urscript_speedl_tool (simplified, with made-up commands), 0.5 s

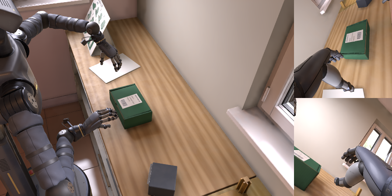R -133 976 883, 80 47 37, 38 -88 29, 60, tips 15 9 124, 21 84 125, 4 85 125, -13 85 122, -27 87 110. L -178 952 1266, 0 100 0, -86 0 51, 90, tips 15 6 125, 21 -99 125, 4 -100 125, -12 -100 122, -27 -97 106. Base. Camera 1945, 3 69 73, 100 -4 0

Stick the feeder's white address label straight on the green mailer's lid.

halt
